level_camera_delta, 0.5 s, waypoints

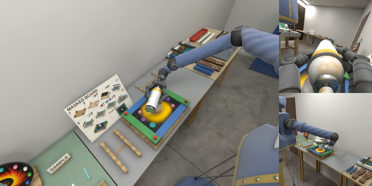R 51 664 542, -33 1 -94, -93 -18 33, 58, tips 0 -41 177, 15 40 178, -15 38 178. Base. Camera 1773, -5 74 67, 100 7 0

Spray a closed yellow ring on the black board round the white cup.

R511492535532496521485t500511497i500491498m500492498 B500500500
